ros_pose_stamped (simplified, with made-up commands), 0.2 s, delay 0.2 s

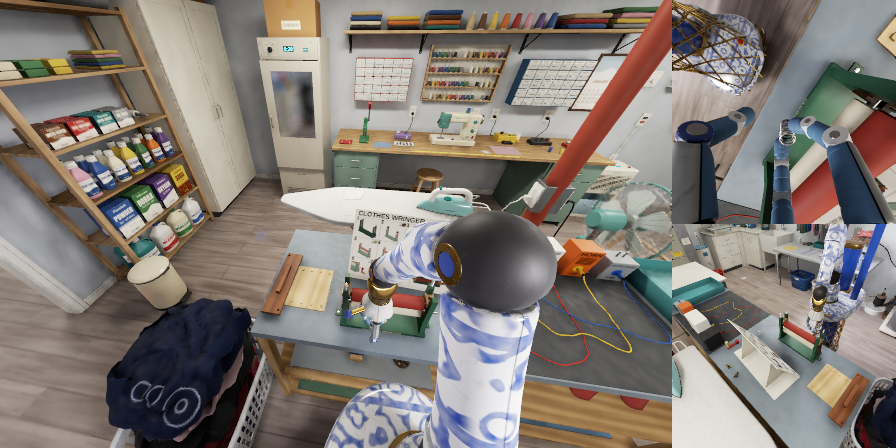R 380 97 947, 1 0 -100, 100 -1 1, 36, tips 0 -46 147, 14 6 147, -16 5 147. Base. Camera 25 163 1625, 77 11 -63, 14 -99 0
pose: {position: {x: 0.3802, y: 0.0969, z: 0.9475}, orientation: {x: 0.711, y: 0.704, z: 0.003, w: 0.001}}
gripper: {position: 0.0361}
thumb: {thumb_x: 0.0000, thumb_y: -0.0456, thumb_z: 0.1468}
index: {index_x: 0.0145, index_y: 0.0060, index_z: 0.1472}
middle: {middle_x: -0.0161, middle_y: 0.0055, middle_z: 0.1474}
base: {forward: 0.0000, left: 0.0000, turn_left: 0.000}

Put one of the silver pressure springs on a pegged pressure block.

pose: {position: {x: 0.4125, y: 0.0242, z: 1.0373}, orientation: {x: 0.711, y: 0.703, z: 0.000, w: 0.003}}
gripper: {position: 0.0214}
thumb: {thumb_x: 0.0000, thumb_y: -0.0450, thumb_z: 0.1468}
index: {index_x: 0.0052, index_y: 0.0038, index_z: 0.1436}
middle: {middle_x: -0.0059, middle_y: 0.0050, middle_z: 0.1440}
base: {forward: 0.0000, left: 0.0001, turn_left: 0.000}
